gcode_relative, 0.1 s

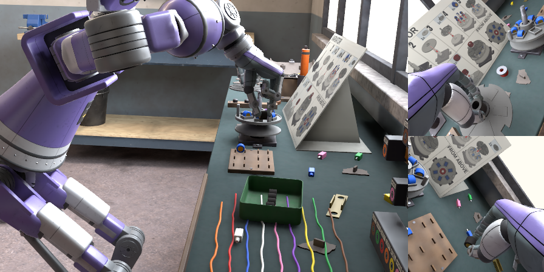R 505 -199 139, 7 -18 -98, 94 34 0, 3, tips 15 33 124, 16 58 126, 7 44 65, -10 43 57. L 474 308 113, 0 0 -100, -87 50 0, 16, tips 15 -30 124, 23 -61 126, 6 -61 125, -10 -43 55. Base. Camera 448 -1292 400, -7 96 -29, 100 7 2

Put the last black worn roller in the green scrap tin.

T1 G91 G1 X4.0 Y-27.5 Z-5.8 A0.1 B-0.1 C-4.8 S0.0
T1 M100 (index) 0.4 -0.7 -1.0
T2 G91 G1 X0.0 Y0.0 Z0.0 A0.0 B0.0 C0.0 S1.2
